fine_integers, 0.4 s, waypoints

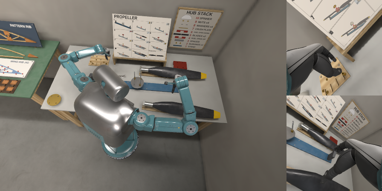R 452 -293 355, 0 0 -100, 97 26 0, 96, tips 15 -12 123, 21 106 124, 4 106 125. L 511 455 148, -2 4 -100, -92 -39 1, 17, tips 15 -24 124, 15 -69 126, 6 -43 74. Base. Camera -152 -368 1199, 41 23 -88, 55 -83 4
45201,-29254,35474,-19123,-24880,-29,9600,1504,-1202,12307,2121,10563,12425,404,10633,12533,51076,45468,14763,-26051,17229,630,1690,1548,-2443,12417,1516,-6925,12555,597,-4341,7447,0,0,0

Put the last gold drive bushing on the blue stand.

45178,-29257,35495,-19126,-24881,-16,9600,1500,-1198,12308,2123,10560,12426,403,10630,12534,50300,50238,6634,-27155,15801,-4,1726,1565,-2394,12418,1471,-6882,12554,587,-4334,7430,2,-10,1
